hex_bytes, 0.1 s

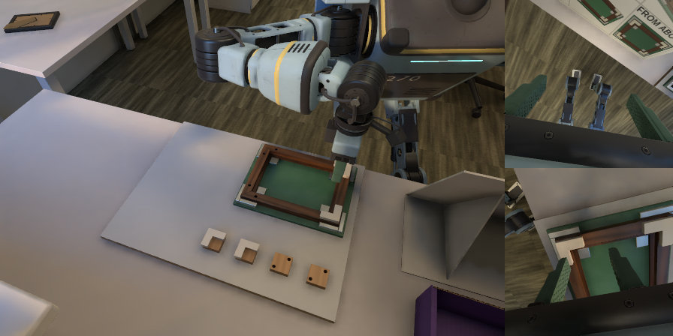R 183 552 461, 1 100 -1, -34 0 -94, 54. L 523 372 457, 0 100 0, -100 0 0, 110. Base. Camera 628, -1 77 64, 100 2 0

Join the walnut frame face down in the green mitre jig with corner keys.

74093080080080080082A800800800800800800000800800800
